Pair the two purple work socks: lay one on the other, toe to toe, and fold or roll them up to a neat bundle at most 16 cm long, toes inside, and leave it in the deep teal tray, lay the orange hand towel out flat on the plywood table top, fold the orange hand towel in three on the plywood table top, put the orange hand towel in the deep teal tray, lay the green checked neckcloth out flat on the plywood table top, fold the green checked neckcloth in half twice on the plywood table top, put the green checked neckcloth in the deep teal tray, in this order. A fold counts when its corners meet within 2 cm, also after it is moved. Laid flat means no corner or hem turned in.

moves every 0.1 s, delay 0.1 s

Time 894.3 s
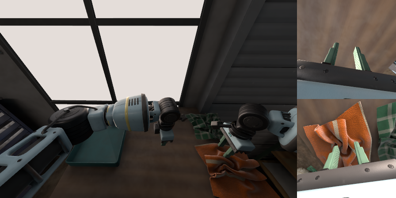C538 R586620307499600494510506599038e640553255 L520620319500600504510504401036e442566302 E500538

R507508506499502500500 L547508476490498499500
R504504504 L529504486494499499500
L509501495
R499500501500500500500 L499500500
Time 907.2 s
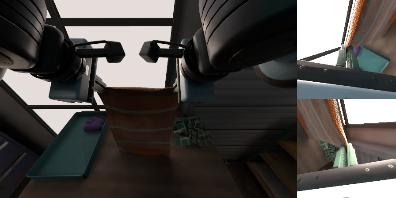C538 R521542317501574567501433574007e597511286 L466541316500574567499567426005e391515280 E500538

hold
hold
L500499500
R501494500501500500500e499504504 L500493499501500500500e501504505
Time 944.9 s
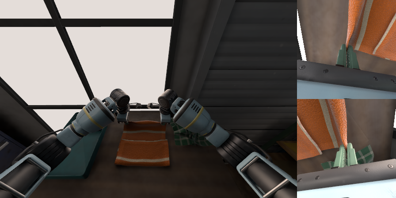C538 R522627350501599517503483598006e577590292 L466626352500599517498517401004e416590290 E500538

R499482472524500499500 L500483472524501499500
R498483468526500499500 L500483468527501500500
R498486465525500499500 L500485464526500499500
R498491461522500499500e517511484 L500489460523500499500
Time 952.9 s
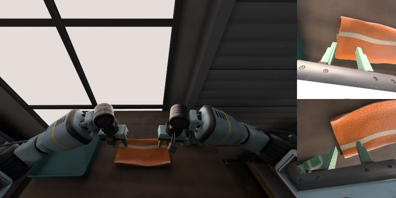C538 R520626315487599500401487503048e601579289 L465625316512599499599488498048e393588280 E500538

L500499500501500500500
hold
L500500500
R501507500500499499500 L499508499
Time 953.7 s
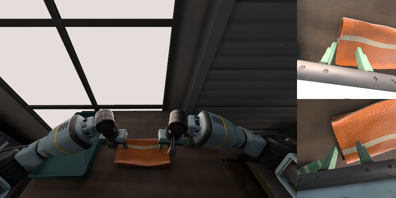C538 R521635315488599500401488502048e601582288 L464634316512599500599488498048e392590278 E500538

R501518500 L499518500
R498512501501500500489 L501512500500500500489
R496507500 L504507500
R495506500500500499481 L505507500500500501490
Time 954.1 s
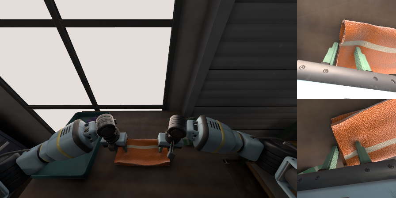C538 R521640316487599501401487502039e601586287 L464640317513599500599487497039e392593276 E500538

R495507500 L506507499500500501490
R496508500499500498490 L506507499499500501490
R495508500499500499490 L506508499499500501490
R495509500499500499490 L506508499499500502490
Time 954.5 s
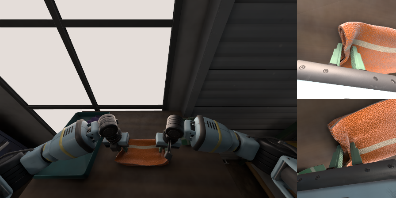C538 R518640316487599501401487501019e599586288 L467640317514599500599486497021e393594277 E500538

R494509500499500499491 L507509499499500502490
R495510500499500498493 L506509499499500501491
R497510500499500499493 L503509499499500501492
R498501499499500499493 L502501499499500501493
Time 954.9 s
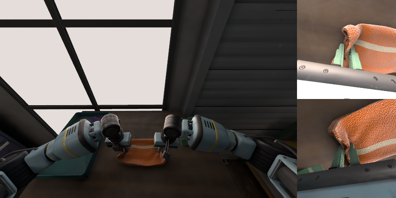C538 R516640316488599501401488501013e597586289 L469639317513599501599487497013e395594279 E500538

R499485499 L501485499499500501494
R499479499499500499495 L501479500499500500495
R499485500500500500495 L501485500
R500495499500500500495
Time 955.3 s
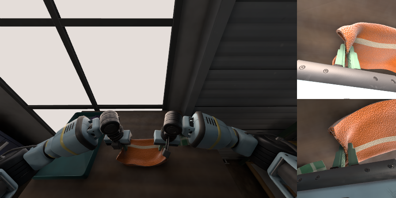C538 R516634315488599500401488502009e597584289 L469633316512599500599488498008e396593279 E500538

hold
hold
hold
hold
R497480498500504500500 L498479503500503500500e498488507
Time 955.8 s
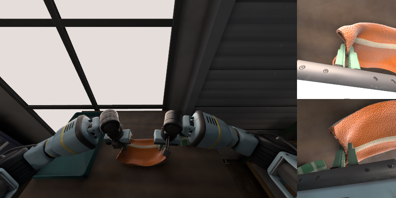C538 R516634315488599500401488502009e597584290 L469633316512599500599488498008e396592280 E500538

R492460495500508500500 L496460507500508500500e498478513
R485456489500516500500 L491456515500516500500
R479464483499524500500 L488464521500524500500e498470515
R472474480499530500500 L487473526500530500500e498468515
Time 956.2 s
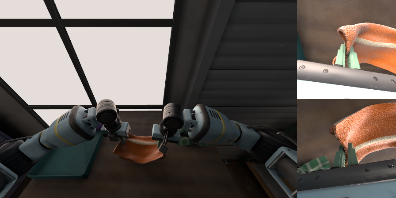C538 R513621313488599502402488514009e594579293 L467620319512599498598488485008e395585284 E500538

R467483480499533500500e467492514 L488483527500533500500e503475512
R463490481499535500500e463486515 L490491527500534500500e508484511
R460495482499535500500e459482514 L493495525500534500500e511488510
R458499484499535500500e454487511 L496499522500535500500
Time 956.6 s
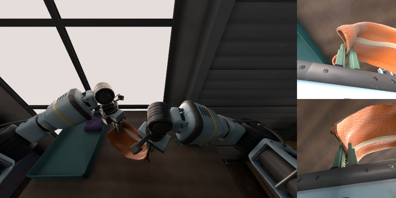C538 R499612304490599507419488558009e580575298 L462611331510599493581488442008e397574290 E500538

R455499487500535500500e451485508 L498499521501535500500
R454501490500535500500e448490503 L500501517500535500500
R452500494500535500500e446493498 L502499515500535500500
R452501496499535500500e447489495 L503501511500534500500
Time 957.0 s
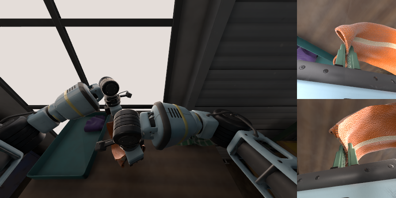C538 R480611298495599511458488590008e559569302 L461611340505599489541488410007e403570294 E500538

R454500498500532500500e450487493 L503500508501532500500
R471500499500520501500 L502500504501520500500
R491500500
R500499501500502501500 L501499501
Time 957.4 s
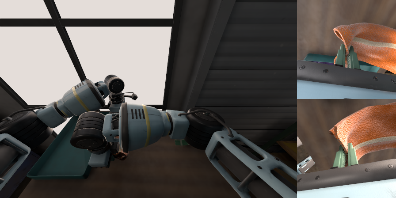C538 R463611297501599512499488599008e540565299 L463611343500599488501488401007e408568297 E500538

L501500501500501500500
L500500500
hold
hold
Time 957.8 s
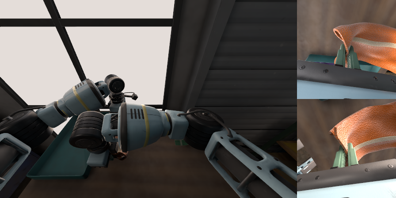C538 R462611297500599512500488599008e539566299 L463610343500599488500488401007e408567297 E500538

hold
hold
B500503500
B500507500
B499512500
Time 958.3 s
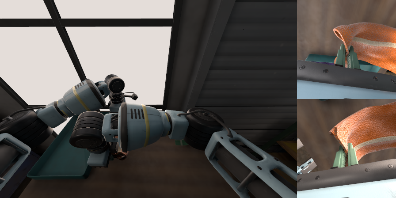C538 R462611297500599512500488599008e539566299 L462610343499599488500488401007e407567297 E500538

B499516500
B499521500
B499525500
B499528500
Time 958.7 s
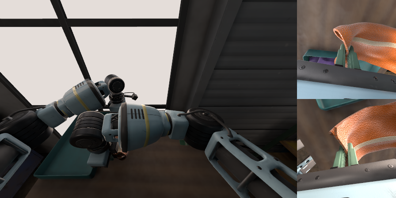C538 R462611297500599512500488599008e540566299 L462610343499599488500488401007e409567297 E500538

B498531500
R500500500 B498533499
B498535499
B498536500
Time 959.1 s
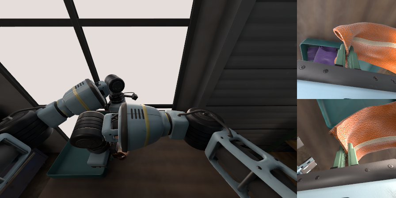C538 R462611297500599512500488599008e541566299 L463610343500599488500488401007e409567297 E500538

B498537500
B499538500
B499537500
B498535500
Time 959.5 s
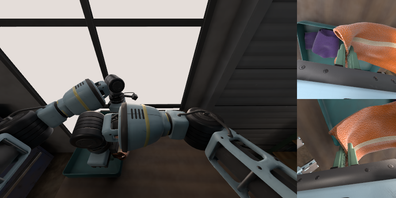C538 R462611297500599512500488599008e542566299 L463610343500599488500488401007e410567297 E500538

B498533499
B498530499
B499528500
B499524500
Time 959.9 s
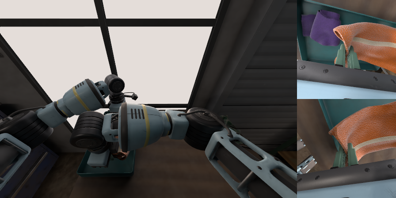C538 R462611297500599512500488599008e541566299 L463610343500599488500488401007e409567297 E500538

B499520500
B499516500
B500512500
B500507500
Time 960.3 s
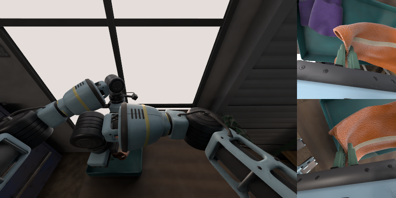C538 R463611297500599512500488599008e540566299 L463610343500599488500488401007e408567297 E500538

hold
hold
R501511507 L501508507
R500523515501500500500 L499518515
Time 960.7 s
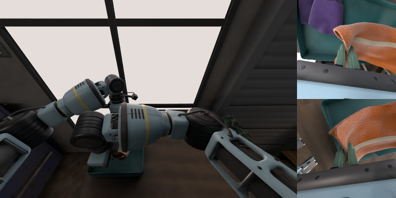C538 R462612297500599512500488599008e539566299 L463611343500599488500488401007e407567297 E500538

R500528517502500500500 L498523517499500500500
R499527514 L499521514499500500500
R500524509502500501500 L500519509498500500500
R500521504 L500516504496500500500
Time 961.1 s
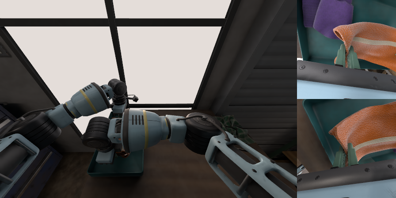C538 R462623303500599513500487599008e540570298 L462620350500599486500486401007e412570298 E500538

R500520501502501500500 L500515501495500500500
R500520500502501500500 L500515500496500500500
R500520500 L500515500496500500500
R500518501502500500510 L500514500495500500508
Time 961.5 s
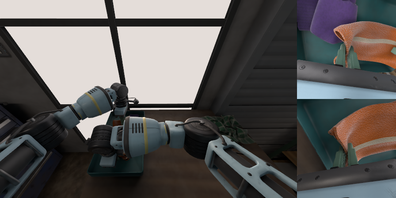C538 R462632304500599516500484599008e541575297 L462627350500598480501480402007e417572299 E500538

R500512500501500500507 L500509500
L500504500
hold
R500499499500500500511 L500499500500500500512
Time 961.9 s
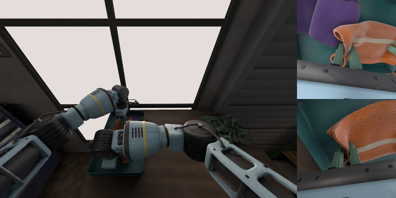C538 R462636304500599517500483599016e540577296 L462630350500597476500476403015e420574299 E500538

R500494497 L500494503
R500488495500500500516e500491503 L500488505500500500505
R500481496 L500481504
R500478498 L500477502
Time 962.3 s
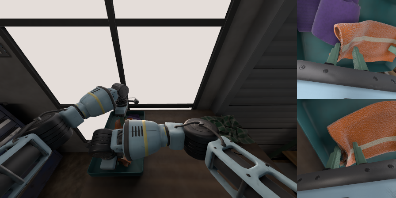C538 R462633303500599517500483599032e540576297 L462627352500597476501476403032e421572299 E500538

R500485499 L500484501
R500494499
hold
hold
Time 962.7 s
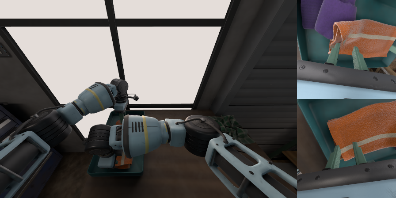C538 R462627302500599517500483599032e541572298 L462621352500597476500476403032e421569300 E500538

hold
hold
hold
L500499501
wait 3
R520487504499499500500 L512493494502500500500
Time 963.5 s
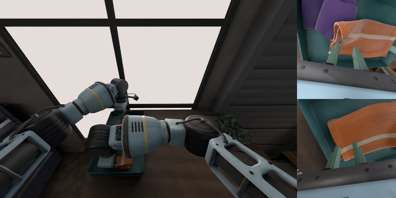C538 R462627302500599517500483599032e540572298 L462621352500597476500476403032e421569300 E500538

R541475509498497500500 L524486489504501500500
R552473512498497500500 L531485487505501500500e501495501
R554478511497497500500 L533488487505501500500
R555486511497497499500 L532494486504500500500
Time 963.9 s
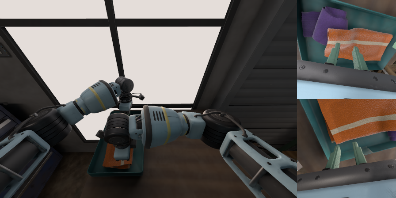C538 R479619306499599514496486599032e554569302 L472616348499598482500482402032e420569301 E500538

R556493511497497499500 L532499485503500499500
R557499512e556496494 L533503486503501499500
R557504511498498499500e555496490 L534504486504501500500
R557506511498498499500 L534506485504500500500
